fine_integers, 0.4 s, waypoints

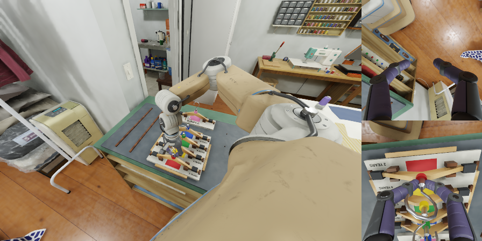R 317 -282 115, 0 0 -100, 98 21 0, 6, tips 0 -11 145, 0 11 146. L 375 249 227, -1 0 -100, 39 92 0, 41, tips 0 29 146, 0 -29 146. Base. Head -48 43. Camera 72 -62 651, 49 -55 -68, -75 -67 0
31655,-28234,11485,-19682,-24405,-1,558,0,-1114,14455,0,1104,14552,37467,24917,22745,-6318,-30714,-35,4125,0,2902,14576,0,-2883,14625,0,0,0,-8420,7487

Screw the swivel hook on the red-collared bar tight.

31663,-28259,11578,-20831,-23484,12,0,0,1506,12865,0,-2829,11842,37454,24918,22763,-6320,-30719,-43,4127,0,2906,14574,0,-2939,14618,-2,-4,-4,-8412,7488
